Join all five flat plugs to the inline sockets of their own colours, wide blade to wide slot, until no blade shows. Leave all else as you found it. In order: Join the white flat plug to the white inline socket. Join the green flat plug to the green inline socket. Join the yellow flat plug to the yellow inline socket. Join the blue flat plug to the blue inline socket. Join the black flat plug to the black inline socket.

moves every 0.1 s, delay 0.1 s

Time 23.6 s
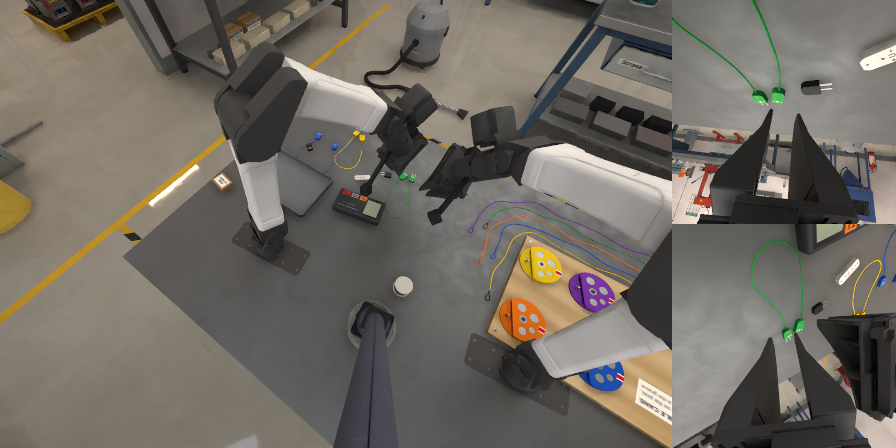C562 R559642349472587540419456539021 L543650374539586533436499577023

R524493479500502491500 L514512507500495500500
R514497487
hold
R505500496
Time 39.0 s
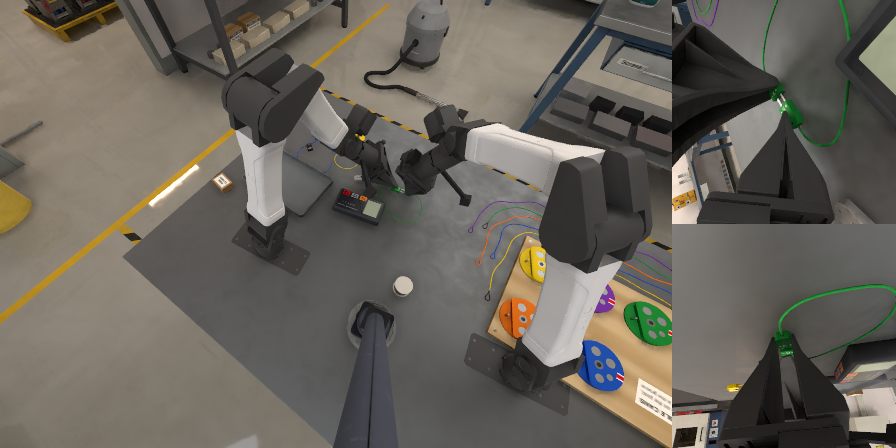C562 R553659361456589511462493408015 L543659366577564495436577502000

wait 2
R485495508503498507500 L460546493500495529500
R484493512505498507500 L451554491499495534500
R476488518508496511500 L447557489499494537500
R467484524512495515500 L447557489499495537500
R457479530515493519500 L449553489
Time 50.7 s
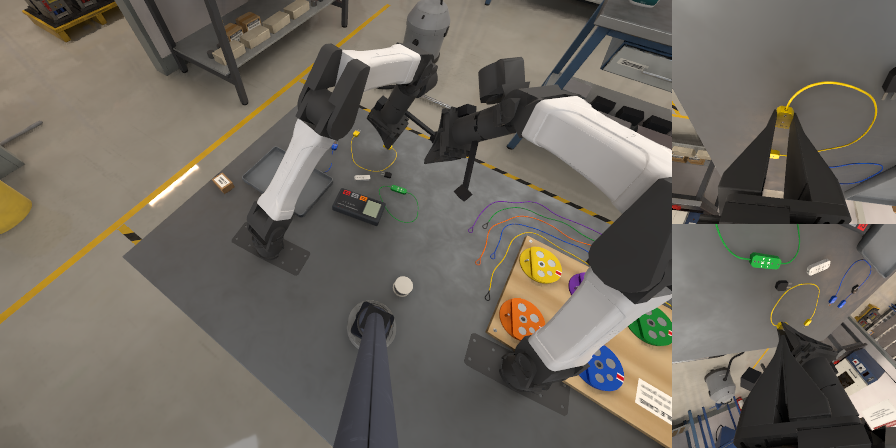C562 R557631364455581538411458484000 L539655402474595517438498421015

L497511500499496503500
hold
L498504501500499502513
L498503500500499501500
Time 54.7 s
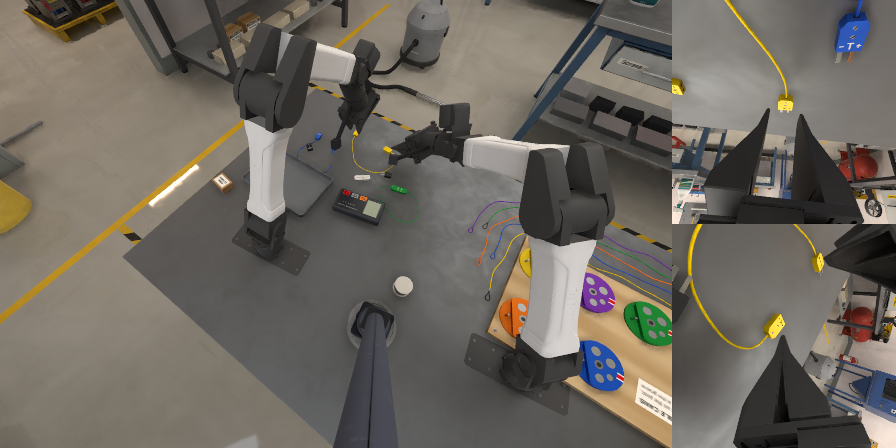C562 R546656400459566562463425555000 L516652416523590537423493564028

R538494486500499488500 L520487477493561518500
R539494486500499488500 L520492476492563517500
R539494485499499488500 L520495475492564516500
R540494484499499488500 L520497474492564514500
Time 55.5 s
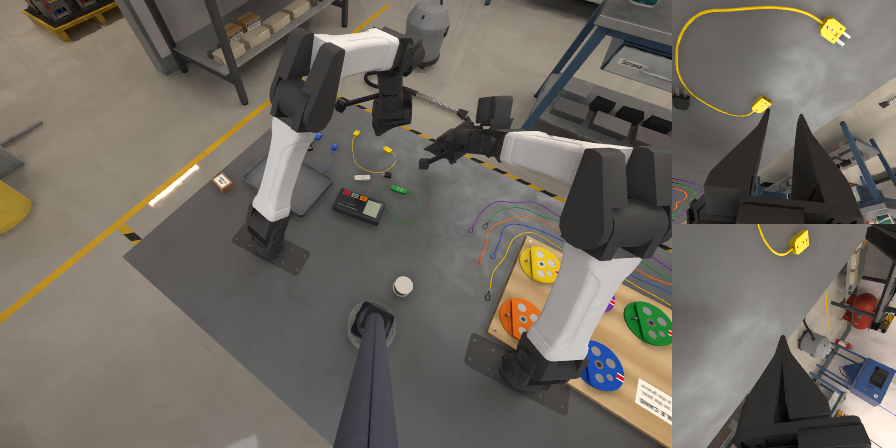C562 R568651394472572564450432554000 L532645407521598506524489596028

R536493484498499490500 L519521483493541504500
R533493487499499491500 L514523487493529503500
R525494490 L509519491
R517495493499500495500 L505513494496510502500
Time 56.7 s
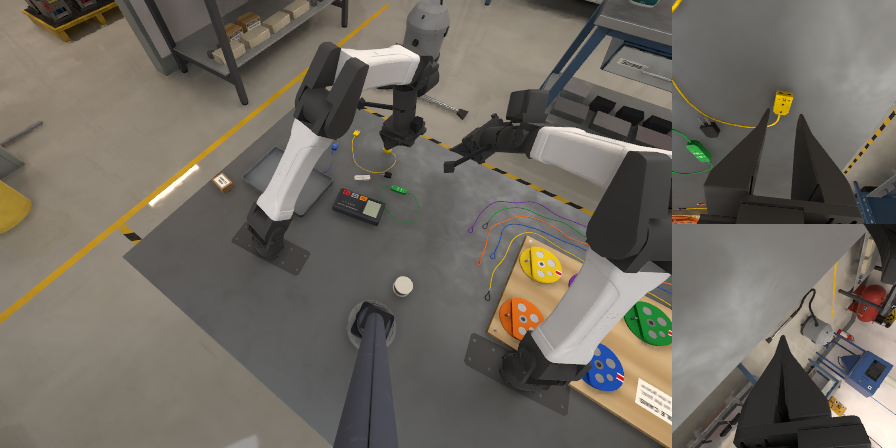C562 R583647389481575564443439555000 L540655401513598488569500573028

L501513498498499502500
L502510500
hold
hold
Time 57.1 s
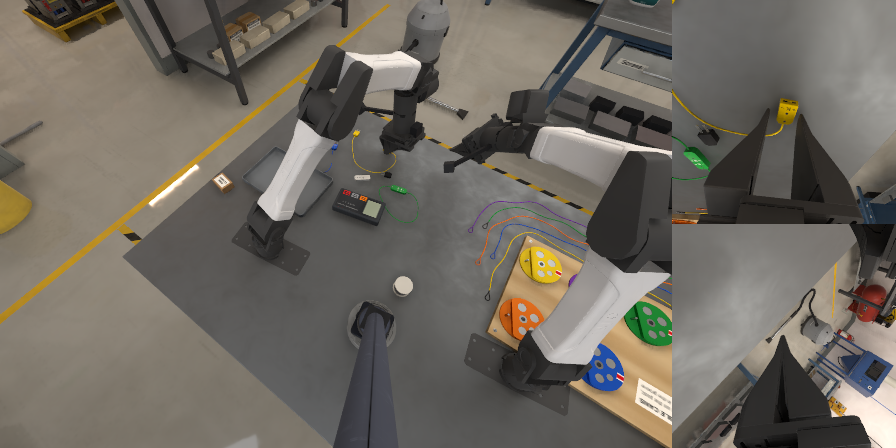C562 R583647389481575564443439555000 L540658401510598486568503573028

L501502500500499500472
hold
hold
hold
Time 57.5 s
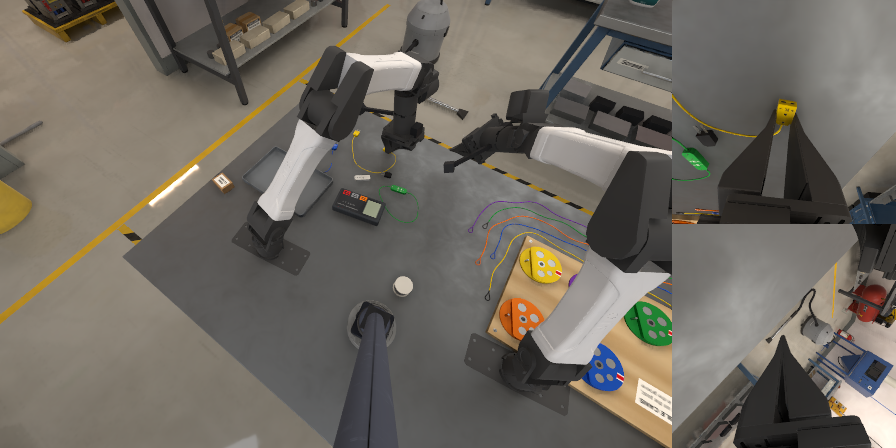C562 R583647389481575564443439555000 L541658401510598486568503573015

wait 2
L499498498499500501500
L498495496499502501500
L503489496500508498500
L509485495501514495500
L512485488502521493500
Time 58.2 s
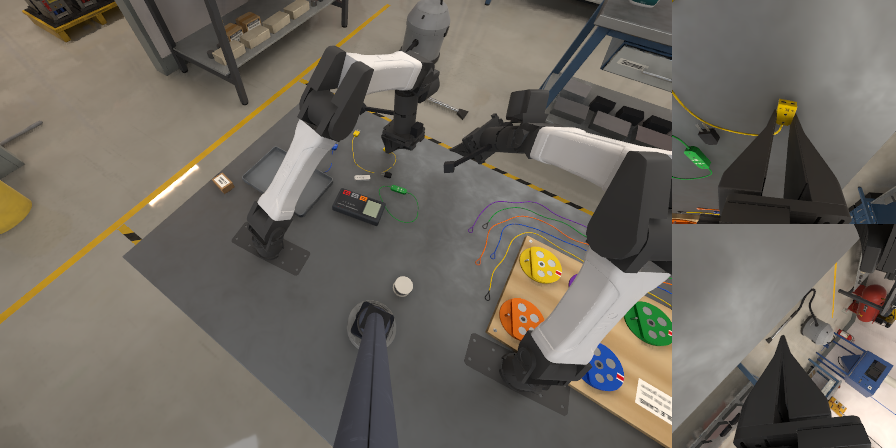C562 R583647389481575564443439555000 L541657400510598486570503572015

L512489479501525493500
L507499474499523496500
L504507476498518499500
L502512484497511500500
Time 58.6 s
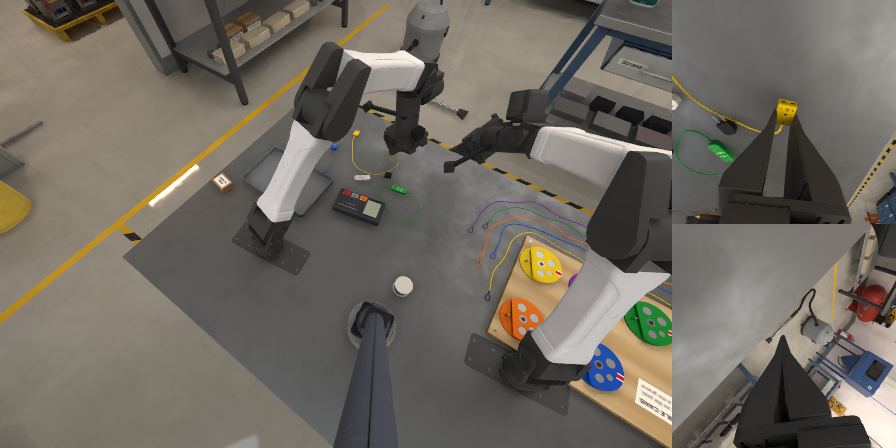C562 R583647389481575564443439555000 L542655394511598484583500556015

L502514491497506501500
L503511496
L503510498
hold
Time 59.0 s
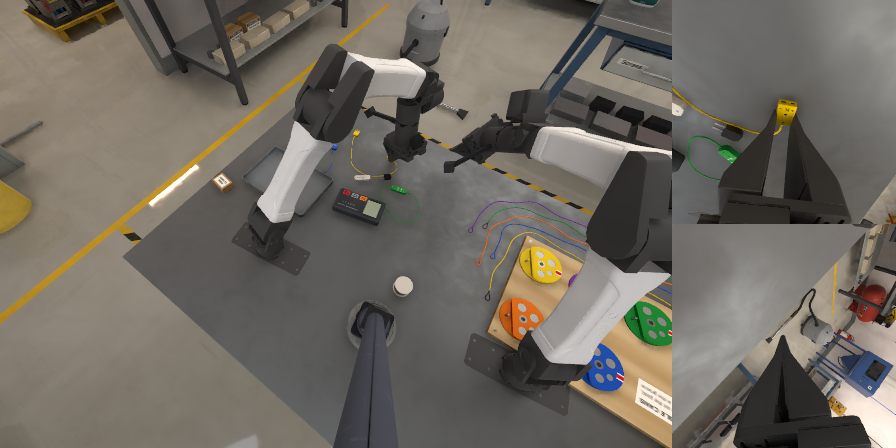C562 R583647389481575564443439555000 L542658391508598481586503551015

L503504499499502499513
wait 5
L499499499500500501500
L496494500501499502500
L496487508507498503500
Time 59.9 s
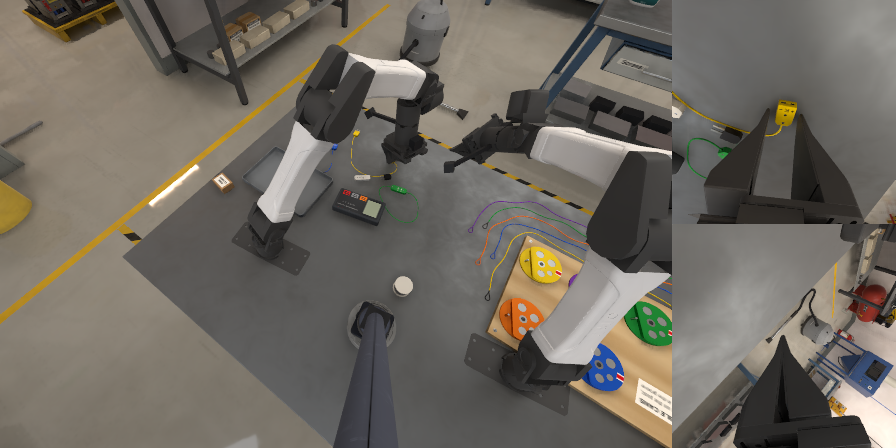C562 R583647389481575564443439555000 L542659391508598481586503551028

L496481515514496504500
L498478514519497505500
L500481508521498505500
L501491502516499505500
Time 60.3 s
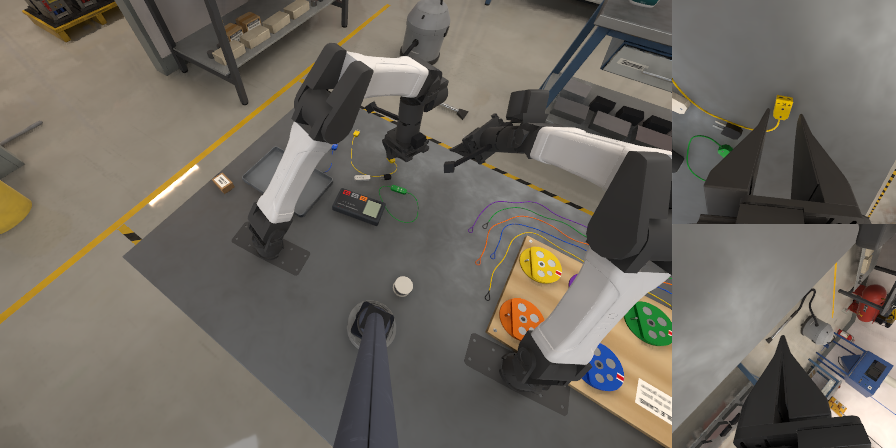C562 R583647389481575564443439555000 L542654393505599490586501552028

L500500498511500505500
L500504500
L500504502504499502500
hold
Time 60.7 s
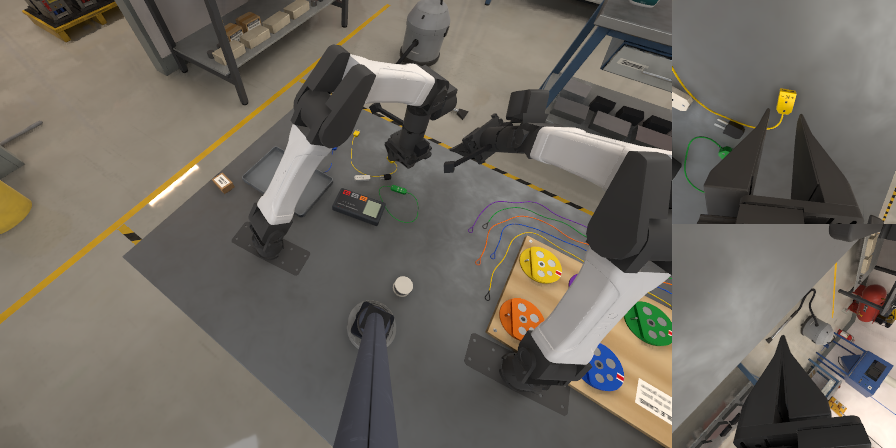C562 R583647389481575564443439555000 L542654391500600500586500551028

hold
hold
hold
L500504502500500503500
L500507502499500504500
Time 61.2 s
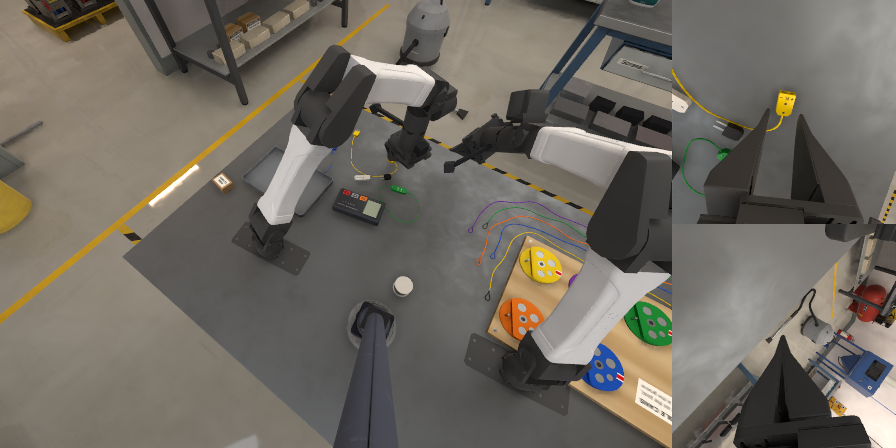C562 R583647389481575564443439555000 L542654392500600501586500551028

L498511502498500505500
L496512500497500506500
L496511499
L497508499
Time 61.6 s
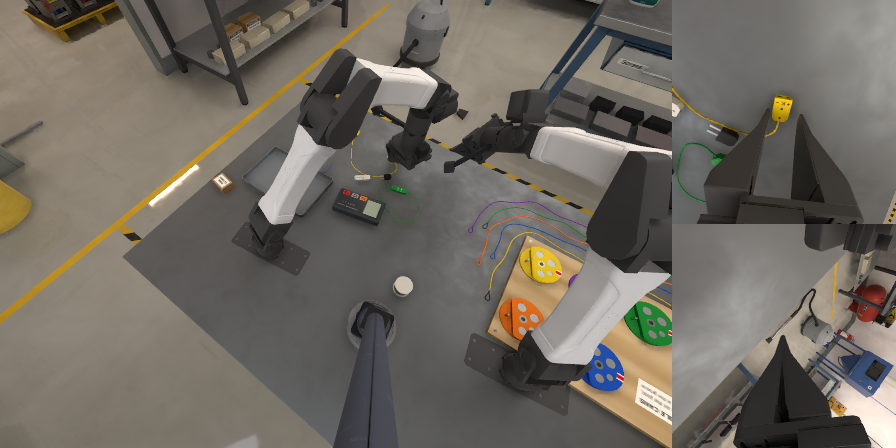C562 R583647389481575564443439555000 L542657392496600499586504551028

L497505500
hold
hold
L499501500500500501472
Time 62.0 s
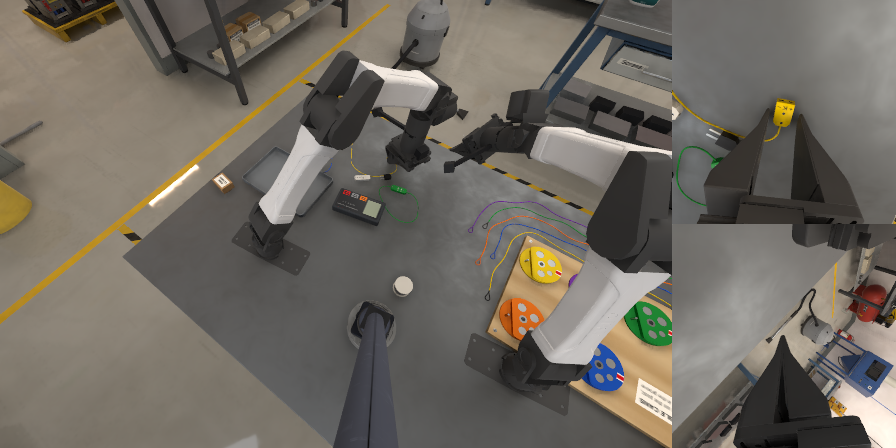C562 R583647389481575564443439555000 L542659392495600498586506551028

hold
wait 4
L495499498499499503500
L493497497498497504500
L492490498499490503500
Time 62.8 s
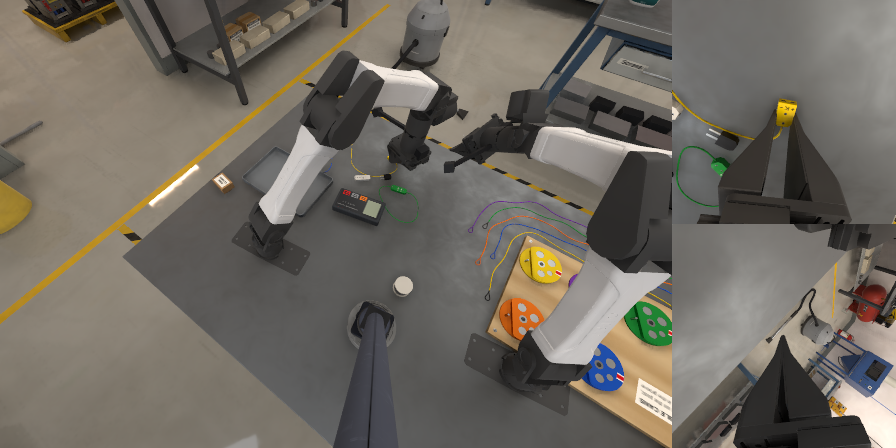C562 R583647389481575564443439555000 L542658392495600498586506551015

L492485501499482503500
L494485510501470501500
L496488519502460500500
L497495524502456499500
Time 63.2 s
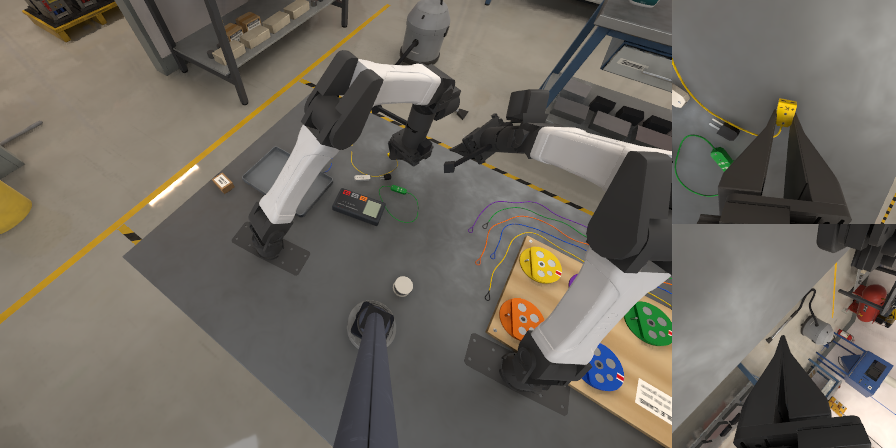C562 R583647389481575564443439555000 L542655394495600497580506560015

L498500526502456498500
L498506522501464499500
L499511517499474499500
L499515509498484501500
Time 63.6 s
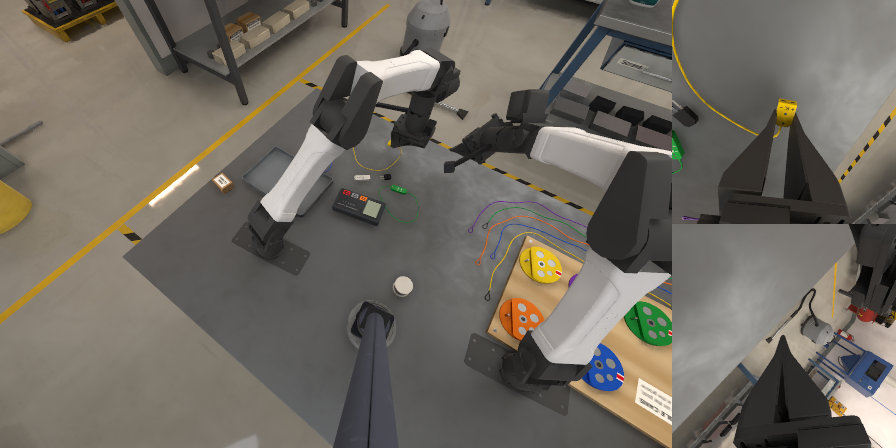C562 R583647389481575564443439555000 L543653403499600500552501586015

L498516502497491502500
L498514497
L497511496497497502500
hold
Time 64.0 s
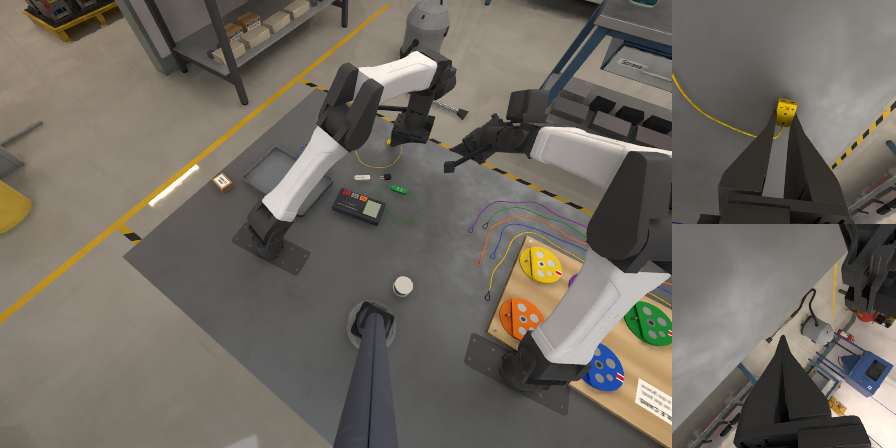C562 R583647389481575564443439555000 L543657407499600500540501591015

L499505497498499501513
hold
hold
hold
